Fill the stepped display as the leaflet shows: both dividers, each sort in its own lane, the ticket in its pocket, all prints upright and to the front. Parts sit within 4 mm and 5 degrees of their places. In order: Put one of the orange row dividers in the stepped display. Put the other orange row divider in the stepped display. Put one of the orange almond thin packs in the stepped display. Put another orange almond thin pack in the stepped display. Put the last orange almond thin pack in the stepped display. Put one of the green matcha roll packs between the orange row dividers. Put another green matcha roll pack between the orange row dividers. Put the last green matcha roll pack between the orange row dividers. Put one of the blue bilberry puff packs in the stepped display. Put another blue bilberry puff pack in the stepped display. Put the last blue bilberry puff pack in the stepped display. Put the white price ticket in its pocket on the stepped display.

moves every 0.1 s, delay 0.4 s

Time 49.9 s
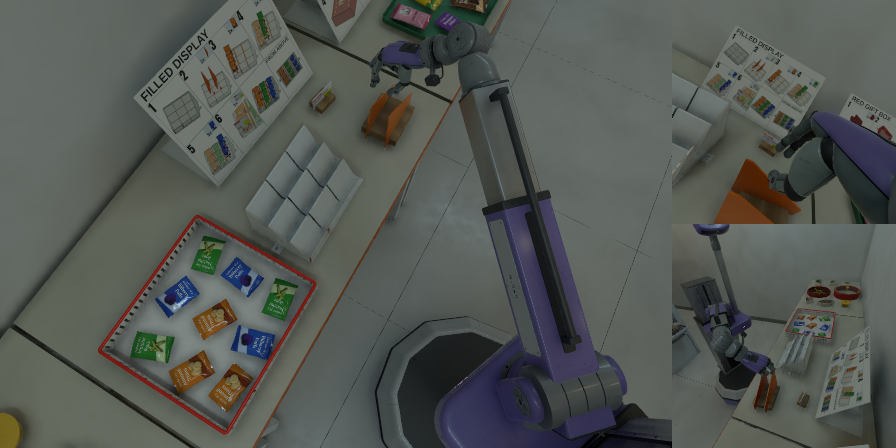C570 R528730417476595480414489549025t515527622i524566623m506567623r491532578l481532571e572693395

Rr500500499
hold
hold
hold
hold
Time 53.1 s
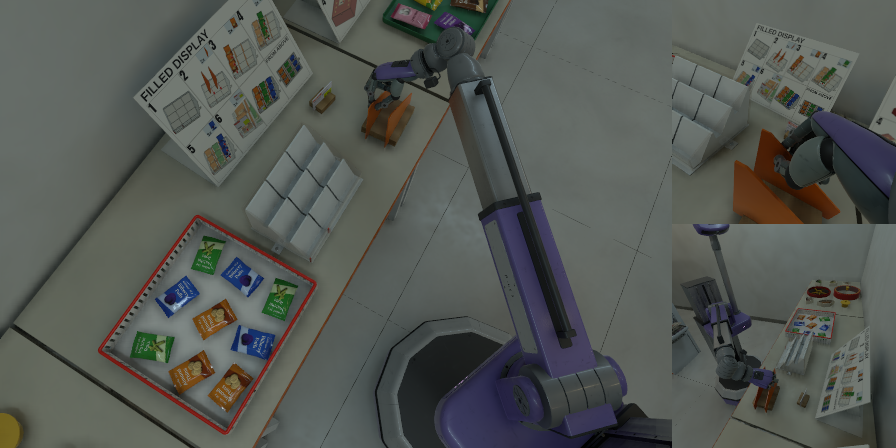C570 R528746415477591466409492541000t518547619i522562622m504561623r491531578l482532571e572707399

Ri499497500m500494499
hold
R501498499
R501494499
R501488500
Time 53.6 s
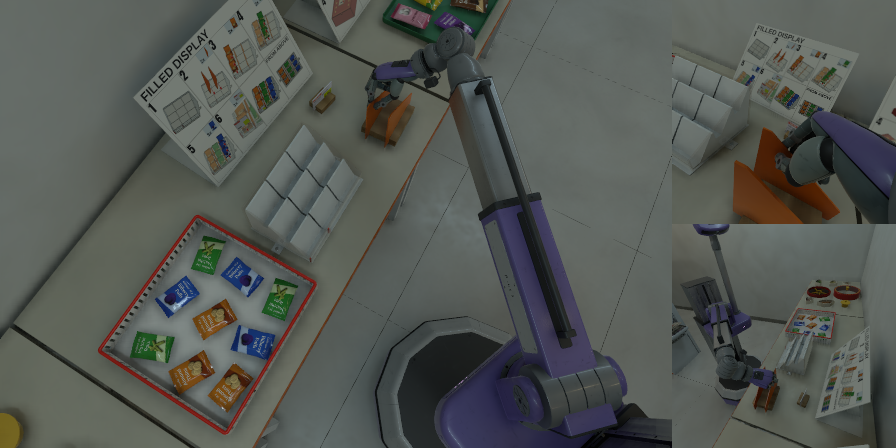C570 R528746415476591466409492541000t518550618i521565623m503562625r491531578l482532571e572707399

R500482500
R500477499501501500500
R496471495505506499500
R492466490511512499500
R487466483517518498500
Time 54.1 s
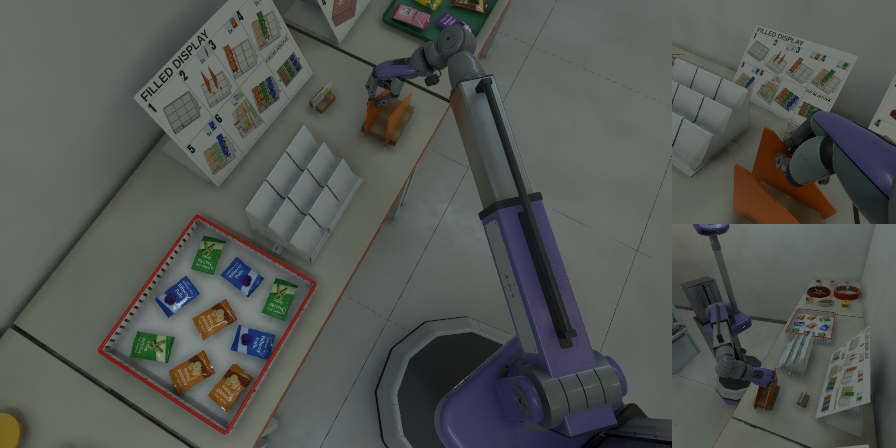C570 R528742415477591466409492541000t517551618i521565623m503562625r491531578l482532571e572704400

R483468476520522498500
R478469469522525498500
R475468463522526499500
R470466457519527501500
R467465453515528504500
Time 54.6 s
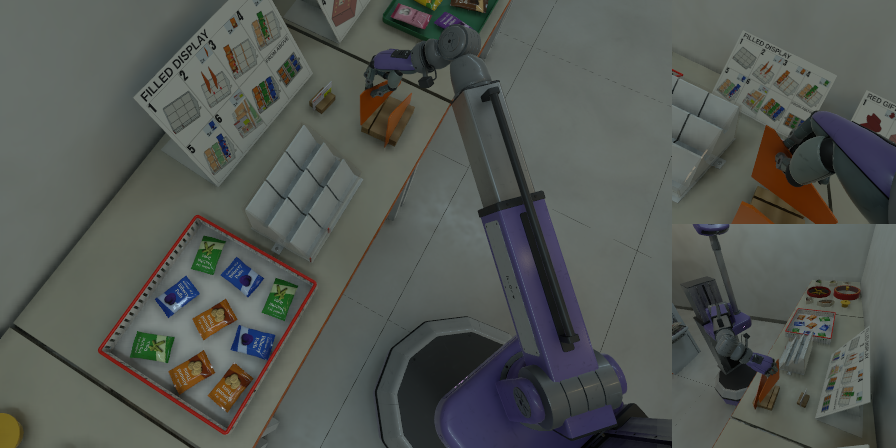C570 R523728411474596490420485558000t518551618i521565623m503561625r491531578l482532571e568691380

R463467451509527507500
R461471451503526509500
R458477453496526510500
R454481453492527511500
R451487453488530512500
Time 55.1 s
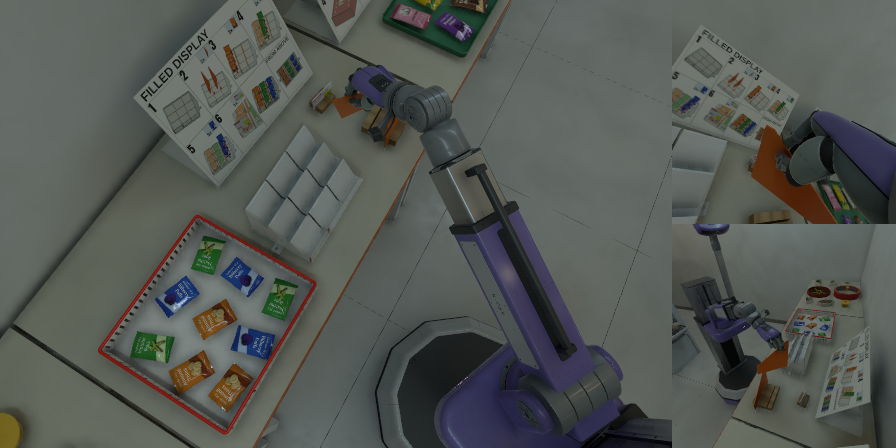C570 R508712392476593527453464581000t518551618i521565623m503561625r491531578l482532571e550685339

R448491452486533512500
R449498455485535511500
R453505460485535510500
R465514471487529507500
R479518481490521505500
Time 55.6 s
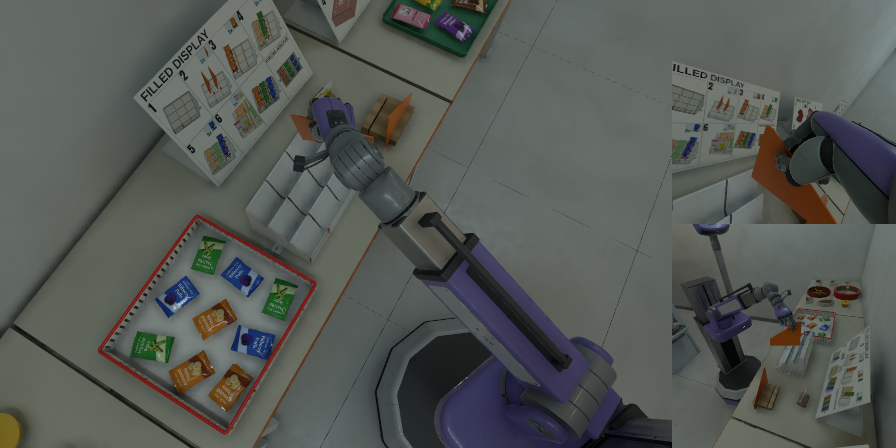C570 R486704369472592527502472596000t518551618i521565623m503561625r491531578l482532571e521677316

R491514491494511502500
hold
hold
hold
hold
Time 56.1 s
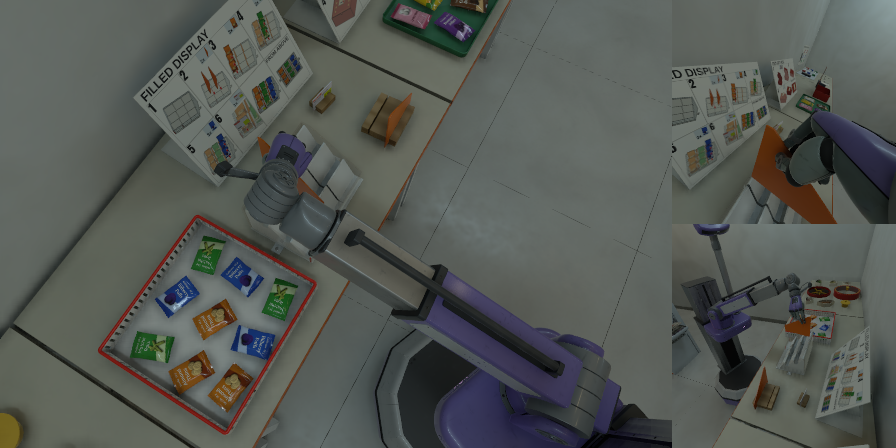C570 R470710356472593523545492589000t518551618i521565623m503561625r491531578l482532571e496676308

hold
hold
R502499501
hold
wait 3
R502501499502496500500
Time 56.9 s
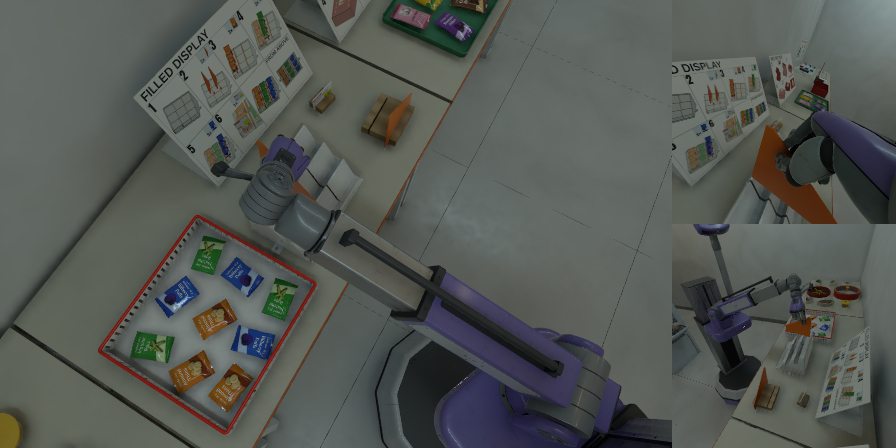C570 R470710356472593522545492589000t518551618i521565623m503561625r491531578l482532571e496676308

R502503498503493500500
R503505497504490500500
R503505497504491500500
R503505498503494500500
R502505500
R501505500
R501506500
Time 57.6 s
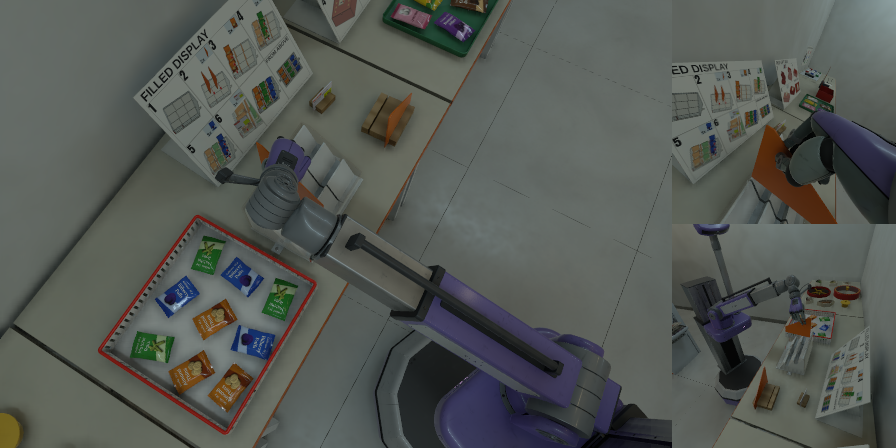C570 R470712355470593523536489593000t518551618i521565623m503561625r491531578l482532571e500679306

R501505500
R502505500
hold
hold
hold
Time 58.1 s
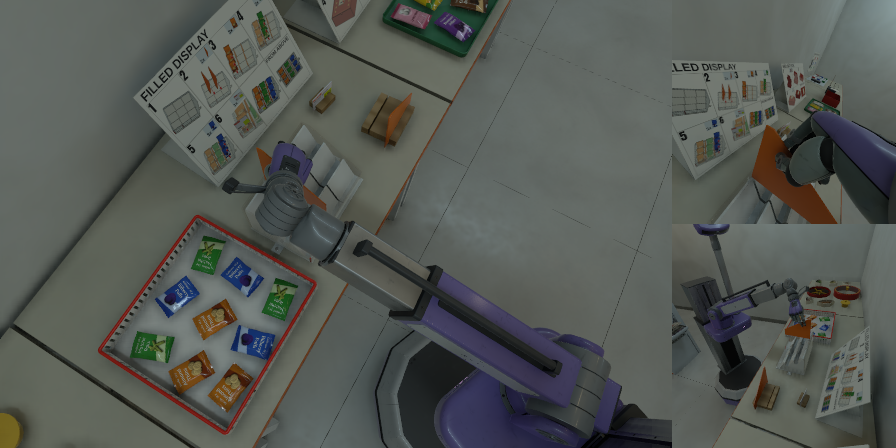C570 R471715355469592524533487594000t518551618i521565623m503561625r491531578l482532571e501683306

R501508500
R501518501501499501500
R501527501501499502500
R501531500501500503500
R501532500501500502500
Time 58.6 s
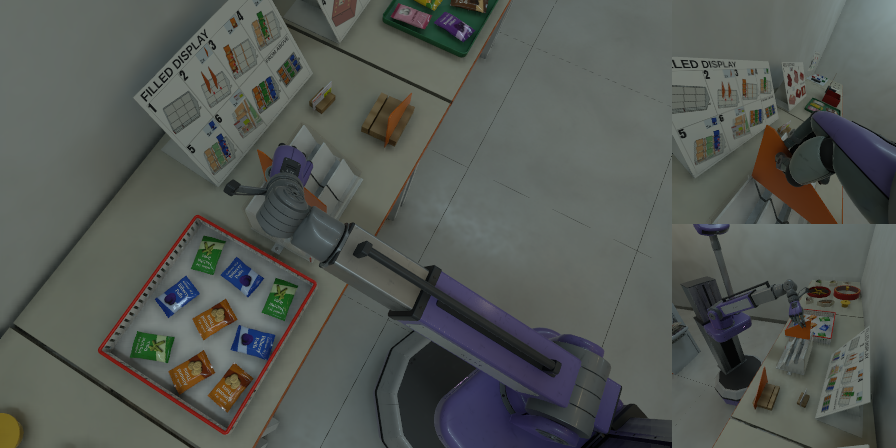C570 R471717355469592524533487594000t518551618i521565623m503561625r491531578l482532571e502684306

R501531500501500502500
R501527500
R502523500
R501520500
R501520500500500499500
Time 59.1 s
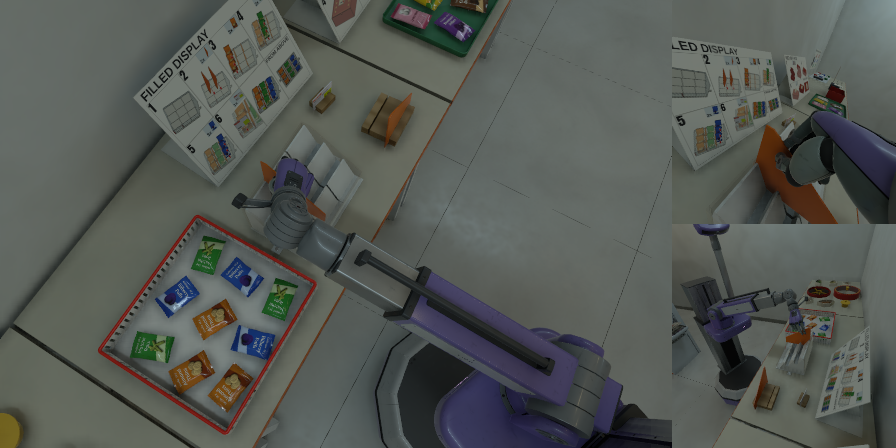C570 R470732355466591525533486594000t518551618i521565623m503561625r491531578l482532571e503698305

R500518501
R501515501499500498500
R501511501
R501507501t498501498
hold
